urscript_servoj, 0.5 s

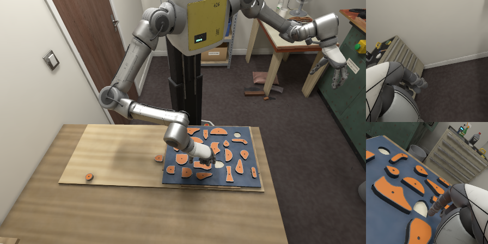R joints 12 53 -29 113 61 -55 -17, 537 -302 946, 1 0 -100, 61 79 0, 61, tips 10 -2 134, 17 103 135, 7 47 77, -11 43 70. L joints 23 54 -16 129 40 -91 46, 582 340 1162, 0 0 -100, -100 0 0, 104, tips 9 10 133, 25 -112 135, 6 -113 135, -11 -113 131. Torso joints 914. Base. Camera 892 -568 1737, -58 30 -75, 51 86 -6
servoj([0.2014, 0.9337, -0.5075, 1.9690, 1.0686, -0.9631, -0.2898]) # right
rq_move(106) # right
set_thumb([0.010, -0.002, 0.134]) # right
set_index([0.017, 0.103, 0.135]) # right
set_middle([0.007, 0.047, 0.077]) # right
set_ring([-0.011, 0.043, 0.070]) # right
servoj([0.3955, 0.9417, -0.2878, 2.2500, 0.7002, -1.5914, 0.7968]) # left
rq_move(0) # left
set_thumb([0.009, 0.010, 0.133]) # left
set_index([0.025, -0.112, 0.135]) # left
set_middle([0.006, -0.113, 0.135]) # left
set_ring([-0.011, -0.113, 0.131]) # left
set_torso([0.914])
set_base([0.000, 0.000, 0.0000])

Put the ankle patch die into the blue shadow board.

servoj([0.0332, 1.0708, -0.3595, 2.0339, 1.1488, -0.9054, -0.2909]) # right
rq_move(170) # right
set_thumb([0.013, 0.016, 0.134]) # right
set_index([0.017, 0.083, 0.135]) # right
set_middle([0.007, 0.047, 0.080]) # right
set_ring([-0.011, 0.043, 0.072]) # right
